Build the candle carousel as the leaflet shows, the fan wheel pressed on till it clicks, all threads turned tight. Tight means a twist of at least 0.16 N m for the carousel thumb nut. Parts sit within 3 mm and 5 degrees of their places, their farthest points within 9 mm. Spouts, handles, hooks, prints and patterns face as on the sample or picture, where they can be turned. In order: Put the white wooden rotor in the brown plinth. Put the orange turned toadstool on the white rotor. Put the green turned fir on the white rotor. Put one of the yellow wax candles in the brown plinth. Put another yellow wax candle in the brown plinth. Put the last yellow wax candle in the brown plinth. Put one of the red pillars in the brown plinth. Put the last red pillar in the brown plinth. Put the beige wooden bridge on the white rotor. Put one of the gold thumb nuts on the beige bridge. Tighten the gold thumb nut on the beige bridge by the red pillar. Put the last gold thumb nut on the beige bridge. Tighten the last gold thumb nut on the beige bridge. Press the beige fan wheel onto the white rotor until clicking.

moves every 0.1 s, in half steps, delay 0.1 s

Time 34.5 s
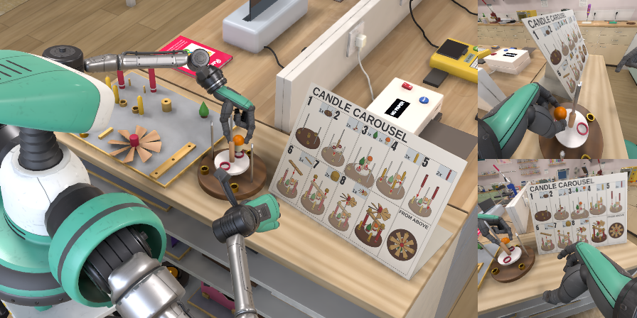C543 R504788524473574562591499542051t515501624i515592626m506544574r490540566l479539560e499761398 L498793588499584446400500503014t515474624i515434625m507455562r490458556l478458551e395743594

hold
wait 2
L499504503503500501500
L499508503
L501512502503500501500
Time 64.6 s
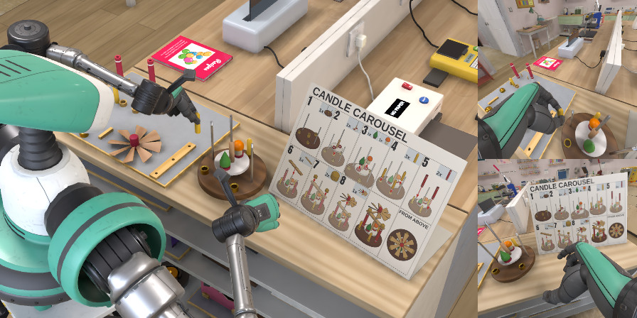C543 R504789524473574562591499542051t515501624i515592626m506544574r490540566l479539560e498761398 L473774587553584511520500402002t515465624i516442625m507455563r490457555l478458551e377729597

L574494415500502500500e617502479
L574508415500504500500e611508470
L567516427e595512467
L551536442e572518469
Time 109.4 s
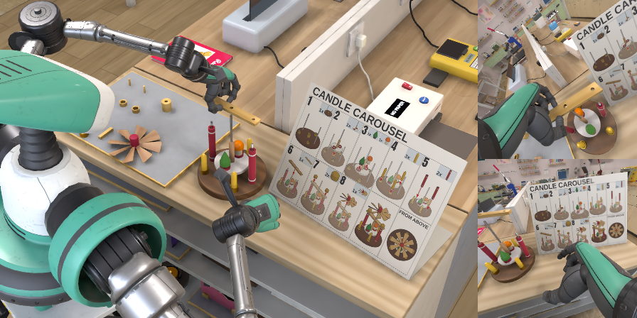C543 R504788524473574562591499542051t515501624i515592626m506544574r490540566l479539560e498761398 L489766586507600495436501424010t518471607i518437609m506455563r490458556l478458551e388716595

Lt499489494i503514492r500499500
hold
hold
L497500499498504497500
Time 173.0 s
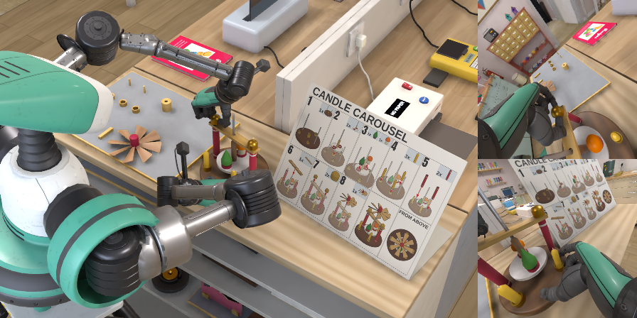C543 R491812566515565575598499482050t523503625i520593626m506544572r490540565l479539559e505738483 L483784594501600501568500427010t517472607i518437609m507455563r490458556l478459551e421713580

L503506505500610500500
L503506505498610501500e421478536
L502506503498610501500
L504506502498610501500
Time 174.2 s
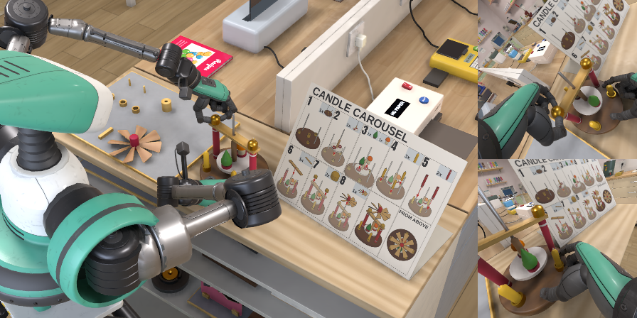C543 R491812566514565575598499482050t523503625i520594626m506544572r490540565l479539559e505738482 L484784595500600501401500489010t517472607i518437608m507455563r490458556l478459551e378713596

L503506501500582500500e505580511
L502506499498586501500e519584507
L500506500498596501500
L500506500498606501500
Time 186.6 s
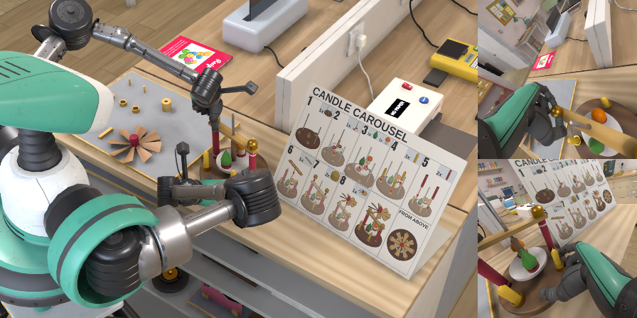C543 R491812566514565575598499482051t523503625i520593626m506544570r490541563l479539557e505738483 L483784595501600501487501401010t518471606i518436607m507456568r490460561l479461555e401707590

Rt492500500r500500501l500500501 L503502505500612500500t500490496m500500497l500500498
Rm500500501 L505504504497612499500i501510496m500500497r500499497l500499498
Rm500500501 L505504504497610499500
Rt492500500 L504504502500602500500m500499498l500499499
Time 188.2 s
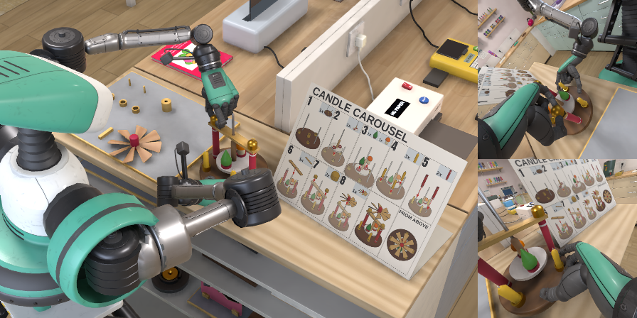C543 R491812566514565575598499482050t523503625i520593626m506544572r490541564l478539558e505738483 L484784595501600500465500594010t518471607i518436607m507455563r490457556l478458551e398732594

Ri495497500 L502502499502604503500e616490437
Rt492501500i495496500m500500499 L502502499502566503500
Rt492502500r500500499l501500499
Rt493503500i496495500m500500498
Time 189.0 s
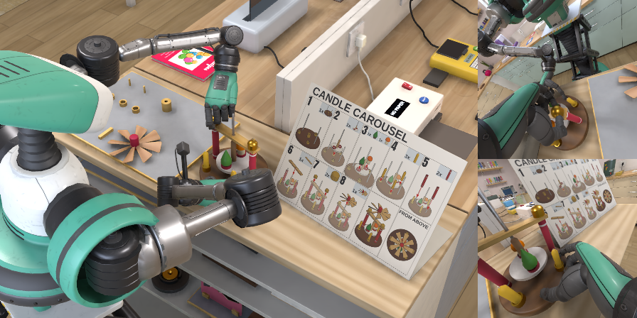C543 R491812566514565575598499482051t522503625i520593626m506544570r490541562l479539557e505738482 L484784594501600500522500598010t518471607i518436607m507455563r490457556l478458551e419731584

Rt493500500 L502502503503486501500i500499500
Rl500500501 L502502503503480501500t500502500i500498500
Ri495498500m500500501 L503502505503454501500t499503500i499497500
Rr500500501 L503502505501420502500t499504500i499496500e416496546
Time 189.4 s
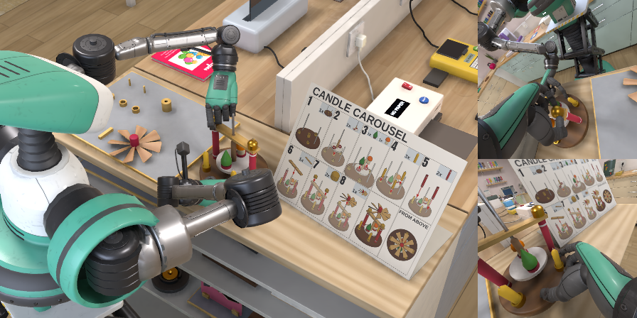C543 R491812566514565575598499482051t522503625i520593626m506544571r491541563l479539557e505738482 L484784594501600501506499600014t518473607i518434608m507455563r490457556l478458551e414731587

Rm500500501l500500501 L501502506500396500500t499505500i499495500m500501505r500502503l500501501
L500502507500388500500t499502500m500500506r500502506l501502505
Rm500500501 L500500507499386498500m500500507r500502506l500502504e384484533
L501500506499386498500m500500506r500500503l501502504
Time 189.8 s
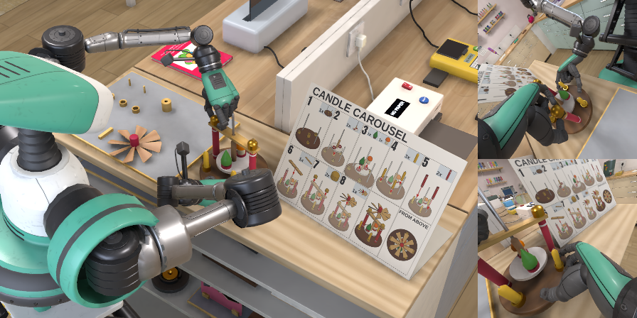C543 R491812566514565575598499482050t522503625i520593626m506544572r491541564l479539558e505738482 L484785595500600501445499584019t517477607i517430608m507456568r490459560l478460554e397730594

Rr500500501 L502498503499392498500m500501505r500500502l500501504
L501502502499402498500r500500502e437460504
L500500504501410497500l500499503
L500502504500414500500r500500502l501500502
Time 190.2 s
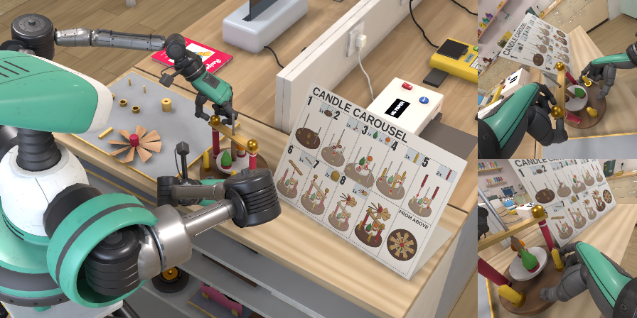C543 R491812566514565575598499482050t523503625i520593626m506544573r491541565l479539558e505738483 L483785595500600501402500520019t517477607i517429608m507457574r490460564l478461558e378722597

L501500502500418500500r500500502
L501502502500416500500r500500502
Re497508502 L501502502500408500500e514500500
L502500503500400500500m499500501
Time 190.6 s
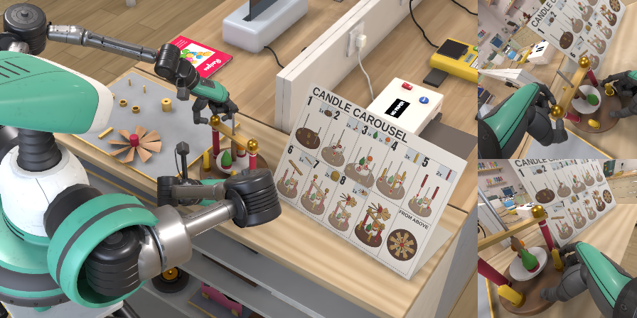C543 R491812566514565575598499482050t523503625i520593626m506544573r491541565l479539558e505738483 L483784595500600500404501470019t517477607i517429608m507457574r490460566l479461560e377718597

L502500503500392500500
L502500503500388500500
L501502502501386502500e595492483
L501504502501386502500
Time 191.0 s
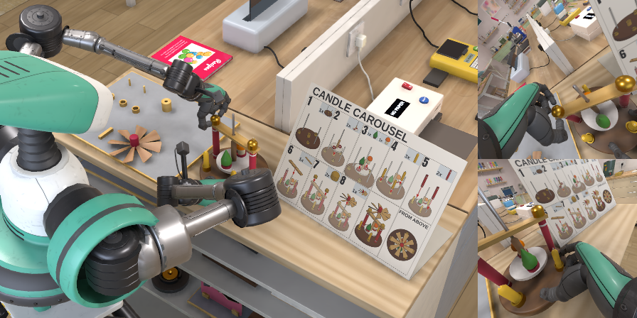C543 R491812566514565575598499482050t523503625i520593626m506544573r491541565l479539558e505738483 L483784595502600500458500409019t517477607i517429608m506457574r490460566l479461560e391718595

L502502499501384502500e605494467
L502502499499384503500e603502461
L502500499499386503500
L501504497498386504500e586514456
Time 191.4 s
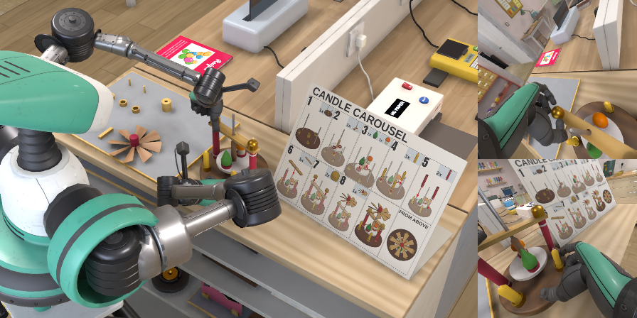C543 R491812566514565575598499482050t523503625i520593626m506544573r491541565l479539558e505738483 L483784595502600501525501403019t517477607i517429608m506457574r490460566l479461560e406717590

L501504497498386504500e582492446
L502502496499394503500e572486445
L503498498500430500500
L503500501
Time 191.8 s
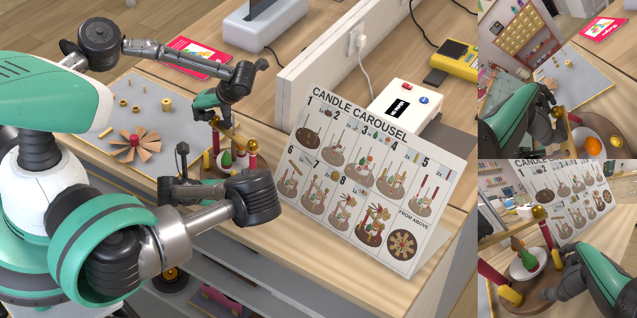C543 R491812566514565575598499482050t523503625i520593626m506544573r491541565l479539558e505738483 L483784594501600501586500449019t517477607i517429608m506457574r490460566l479461560e423717579

Le502494496
hold
hold
L503502501500500500500
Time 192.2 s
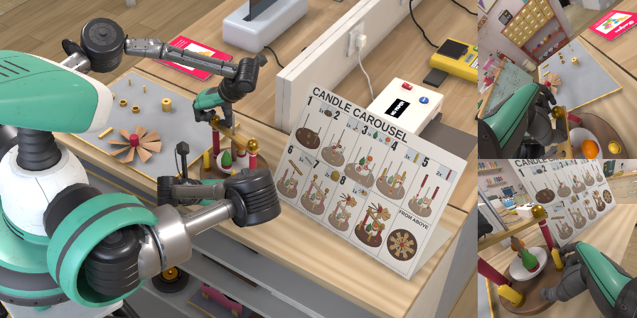C543 R491812566514565575598499482050t523503625i520593626m506544573r491541565l479539558e505738483 L483784594501600501587500451019t517477607i517429608m506457574r490460566l479461560e424717579

hold
hold
L504500502500504500500t501494500i501505500
L504500502500510500500t501489500i501511500
L502502503500520500500t500496499i500501499
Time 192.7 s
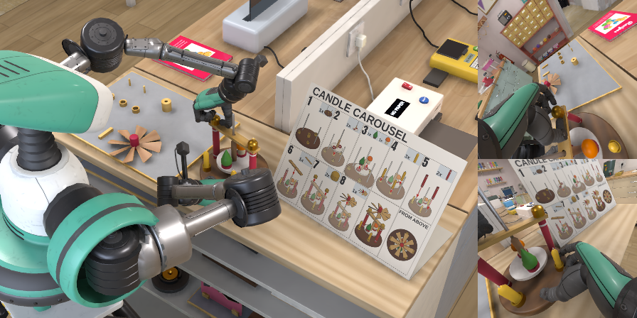C543 R491812566514565575598499482050t523503625i520593626m506544573r491541565l479539558e505738483 L483784594501600501586500448012t517473607i518434608m506457574r490460566l479461560e423716579

L500502504498534501500t500497498i500502498m501500498r500500498l500499498
L500502504498562501500t500494496i501505496m501500497r500500497l500500497
L500502504500592500500t500491496i501508497m500500497l501500497
L499500506500608500500t500492497m500500497r500500497l501500497e432464535
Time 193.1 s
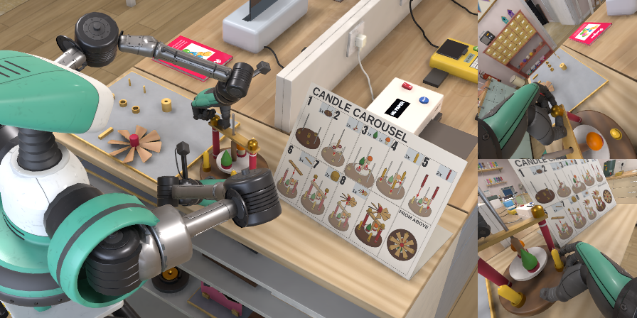C543 R491812566514565575598499482050t523503625i520593626m506544573r491541565l479539558e505738483 L483784594501600500566500425010t518471606i518435606m507457572r490460564l479461558e420715581

L500500507500612500500t501489496i501509497m500500497r500500497
L501500506500612500500m500500497l500500498e415472534
L501502506500612500500m500500497r500500497l500500498
L501502506500612500500m500500497l500500498e404494532
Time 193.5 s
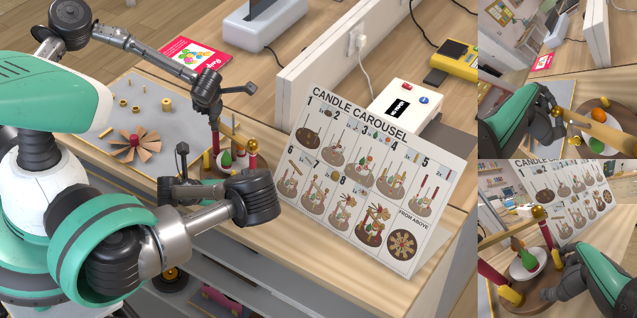C543 R491812566514565575598499482050t523503625i520593626m506544573r491541565l479539558e505738483 L483784595501600501495501400010t518471606i518436607m506457569r490460561l479461555e406708588

L503502505500612500500i502509496m500500497r500499497l500499498
L503502505500612500500m500500497l500499498e408510522
L503502505497610499500
L504502502497600499500m500499498r499499499l500499499
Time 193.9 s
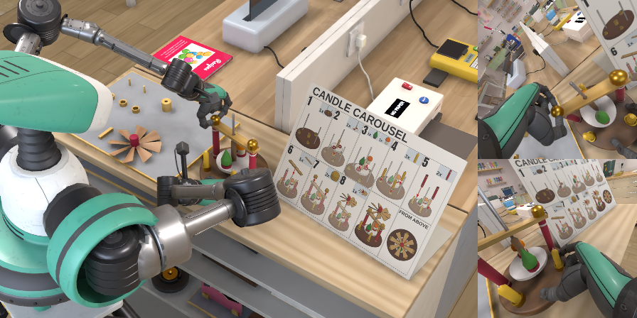C543 R491812566514565575598499482050t523503625i520593626m506544573r491541565l479539558e505738483 L483784595500600501420500439009t518471606i518436607m506457565r490459557l479460552e384709594

L504504502499590498500e462518507
L506502501499582498500
L506502501499578498500m500499499r500499499l500499499e488546510
L506502501500578500500e493574511
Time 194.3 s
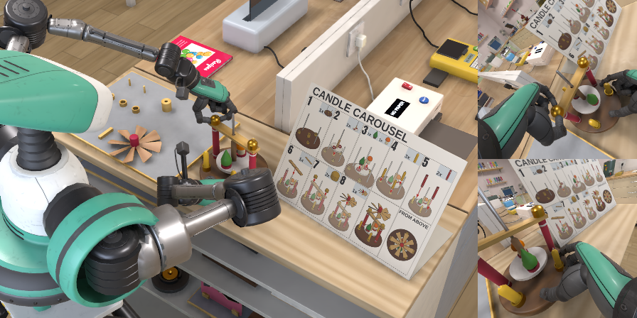C543 R491812566514565575598499482050t523503625i520593626m506544573r491541565l479539558e505738483 L483784595500600500400500494010t518471607i518436607m506456563r490458557l478459552e378715596

L506502501500582500500e506584510
L506502501500590500500
L506502501500598500500
L504502500500606500500
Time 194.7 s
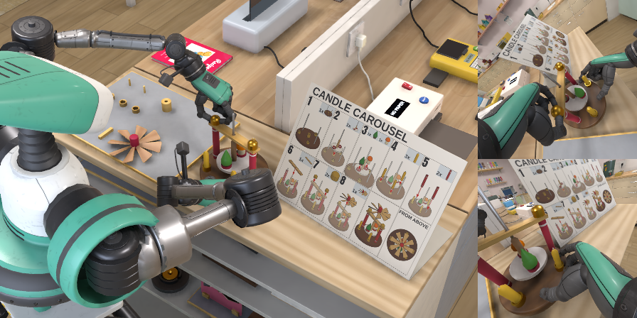C543 R491812566514565575598499482050t523503625i520593626m506544573r491541565l479539558e505738483 L484784595500600501410500544010t518471606i518436607m506455563r490458556l478458551e380726597

L504502500500612500500
L503502498500614500500
L503502498501614502500e624504457
L502502499501612502500
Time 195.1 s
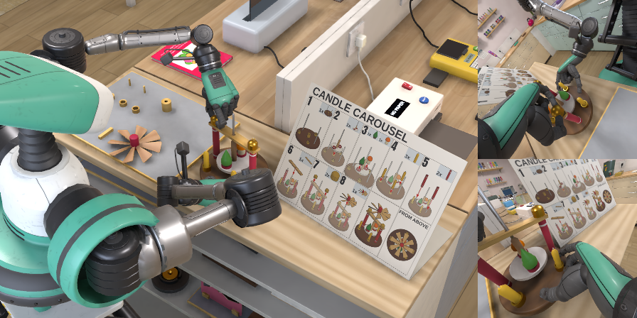C543 R491812566514565575598499482050t523503625i520593626m506544573r491541565l479539558e505738483 L484785595501600500474500597010t518471606i518436607m506455563r490458556l478458551e404732592

L502502499501604502500e616488437
L502502499501566502500
hold
hold
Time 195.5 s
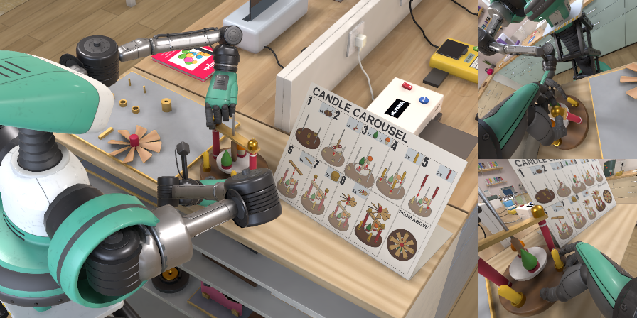C543 R491812566514565575598499482050t523503625i520593626m506544573r491541565l479539558e505738483 L484785594501600499522500598010t518471606i518436607m506455563r490458556l478458551e419731584

Lr500499500
L501502502504496502500t500495498i500504498
L501502502504492502500t500501500i500500501r500501500
L502502503501484502500i500499500r500501500
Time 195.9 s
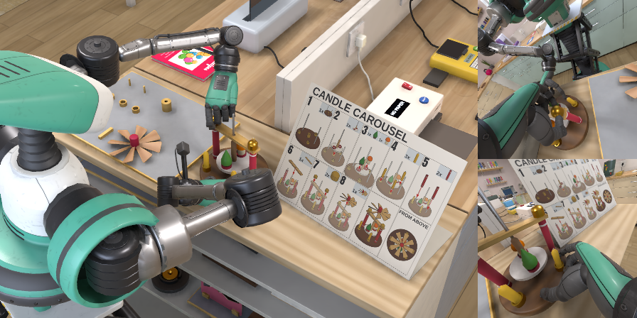C543 R491812566514565575598499482050t522503625i520594626m506544573r491541565l479539558e505738482 L484785594501600500521500598010t518471606i518436607m506455563r490457556l478458551e419731584

L502502503501474502500t500502500i500498500
L503502505503442501500t500502500i500497500
L503502505503410501500t500504500i500496500e398496552
L500502507500390500500t500504500
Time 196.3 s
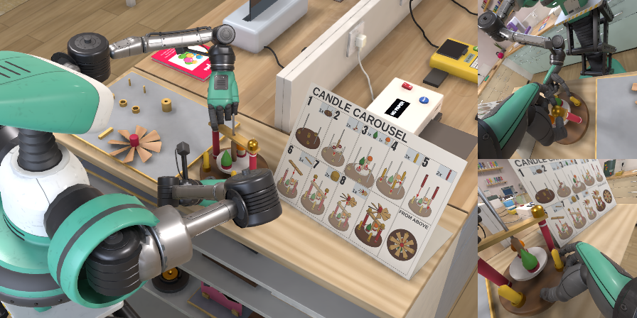C543 R491812566514565575598499482050t522503625i520593626m506544573r491541565l479539558e505738483 L484785594500600501483499599015t518474607i518433607m506455563r490458556l478458551e407731591

L499500506500386500500m500500501r500500501l500500501
L500500507500384500500t499501500i499499500m500501505r500500503l500502504e383482528
L501500506499386498500m500501506r500501504l500501503
L500500504501394497500i499499501m500500506r500502507l501502505
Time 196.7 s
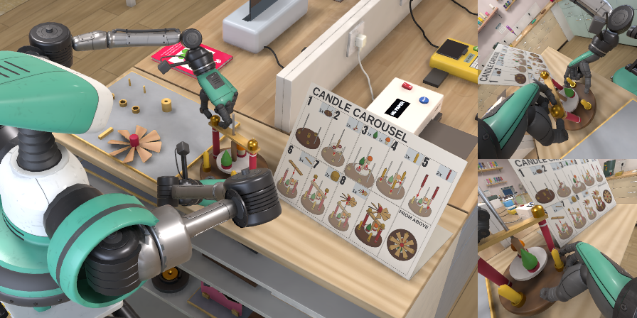C543 R491812566514565575598499482050t523503625i520594626m506544573r491541565l479539558e505738483 L484785595499600501425499566019t517477607i518431607m506456566r490458558l478459553e390730596

L501502502501404497500m500500506r500501505l501500503e440462502
L501500502501410497500m500500505r500500504l500500503
L502500503499412498500m500501504r500500502l500500502
L501502502498414501500r500500502
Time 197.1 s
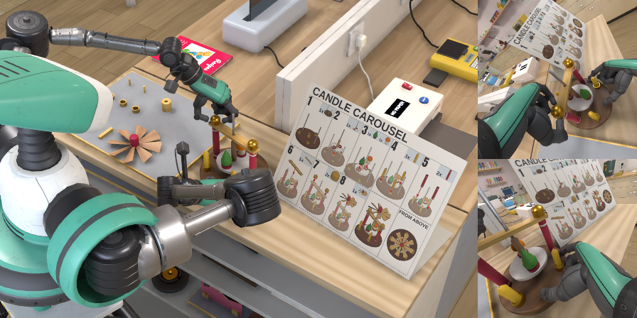C543 R491812566514565575598499482050t523503625i520594626m506544573r491541565l479539558e505738483 L483784595501600501400501498019t517477607i517430608m506456573r490459564l478460557e377721597

L501502502498412501500
L501502502500406500500l500500501
L502502503502398499500
L502500503501392502500
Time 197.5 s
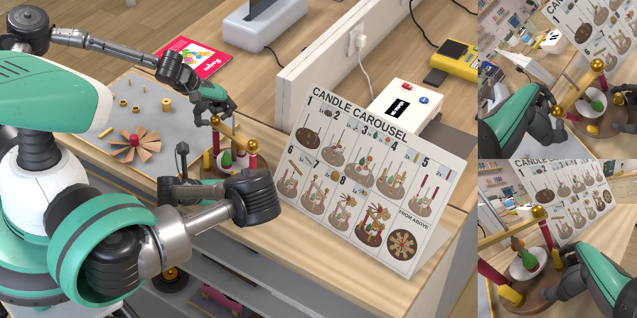C543 R491812566514565575598499482050t523503625i520594626m506544573r491541565l479539558e505738483 L483785595501600500421501439018t517477607i517430608m506457574r490460566l478460559e381719597

L501500502501388502500
L501502502501386502500l501501501e596492480
L500502500501384502500
L500502500499384503500
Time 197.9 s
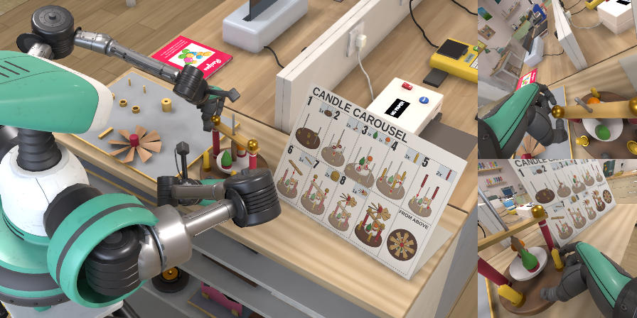C543 R491812566514565575598499482050t523503625i520594626m506544573r491541565l479539558e505738483 L483784595502600501486501401018t517477607i517430608m506457574r490460566l479461560e398718593

L502502499499386503500e593514463
L502504499499386503500e591514457
L502502496499386503500e587490447
L502502496498386501500e580478443
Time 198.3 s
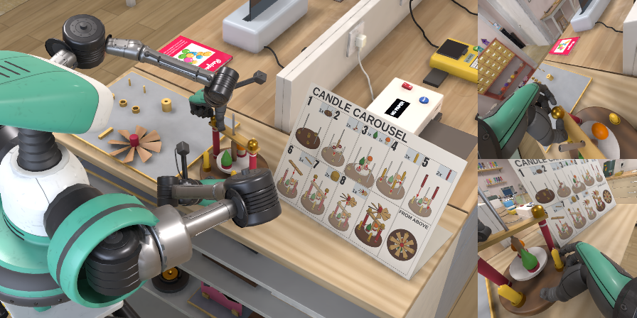C543 R491812566514565575598499482050t523503625i520593626m506544573r491541565l479539558e505738483 L483785595501600501560500420018t517477607i517430608m506457574r490460566l479461560e416719585

L503498498500410500500e557484455
L503500501500452500500
hold
hold
